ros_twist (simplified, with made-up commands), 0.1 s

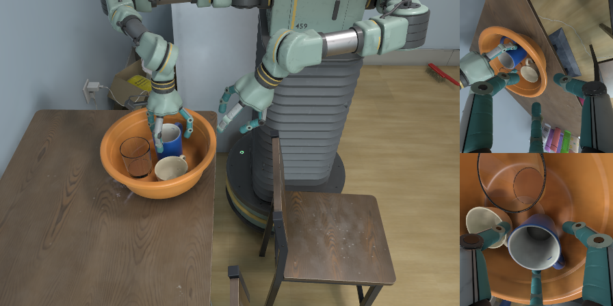R 409 -435 833, 17 -3 -98, -96 20 -18, 96, tips 0 -56 147, 48 28 147, -48 28 147. L 480 -260 956, -2 -51 -86, 4 86 -52, 64, tips 0 40 146, 35 -20 147, -35 -20 146. Camera 1195 -261 1603, -69 0 -73, 0 100 1

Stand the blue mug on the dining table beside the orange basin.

right_twist: {linear: {x: 0.000, y: 0.000, z: 0.000}, angular: {x: 0.00, y: 0.00, z: 0.00}}
right_gripper: {position: 0.086}
right_thumb: {thumb_x: 0.000, thumb_y: 0.000, thumb_z: 0.000}
right_index: {index_x: 0.000, index_y: 0.000, index_z: 0.000}
right_middle: {middle_x: 0.000, middle_y: 0.000, middle_z: 0.000}
left_twist: {linear: {x: 0.000, y: 0.000, z: 0.000}, angular: {x: 0.00, y: 0.00, z: 0.00}}
left_gripper: {position: 0.064}
left_thumb: {thumb_x: 0.000, thumb_y: 0.000, thumb_z: 0.000}
left_index: {index_x: 0.000, index_y: 0.000, index_z: 0.000}
left_middle: {middle_x: 0.000, middle_y: 0.000, middle_z: 0.000}
